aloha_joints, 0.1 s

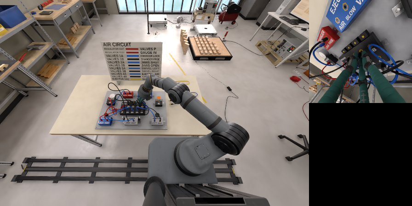R joints 67 -108 79 38 8 59 -170, 508 308 77, -1 40 -92, 3 -91 -40, 15. Torso joints 854. Base. Head 0 57. Camera 10 169 842, 54 0 -84, 0 -100 0
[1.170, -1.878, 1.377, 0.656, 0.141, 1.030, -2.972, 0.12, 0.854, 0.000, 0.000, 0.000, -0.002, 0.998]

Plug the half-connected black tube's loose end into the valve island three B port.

[1.167, -1.877, 1.388, 0.652, 0.145, 1.020, -2.970, 0.00, 0.854, 0.000, 0.000, 0.000, -0.002, 0.998]
